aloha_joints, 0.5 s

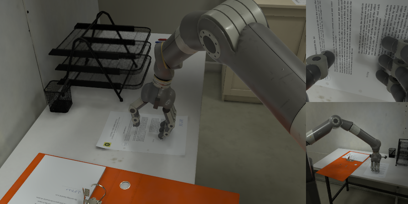R joints 84 57 -22 75 24 57 87, 24 -705 33, 16 -15 -98, -72 66 -22, 69, tips 0 -47 176, 30 45 178, 0 45 178, -30 45 178. Torso joints 700. Camera 526 38 752, -47 -68 -57, -82 58 -1
[1.466, 1.000, -0.377, 1.301, 0.416, 0.988, 1.515, 0.45, 0.000, -0.047, 0.176, 0.030, 0.045, 0.178, 0.000, 0.045, 0.178, -0.030, 0.045, 0.178, 0.700]

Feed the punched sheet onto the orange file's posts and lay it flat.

[1.541, 0.912, -0.358, 1.484, 0.464, 0.904, 1.388, 0.46, 0.000, -0.048, 0.176, 0.030, 0.046, 0.178, 0.000, 0.046, 0.178, -0.030, 0.046, 0.178, 0.700]
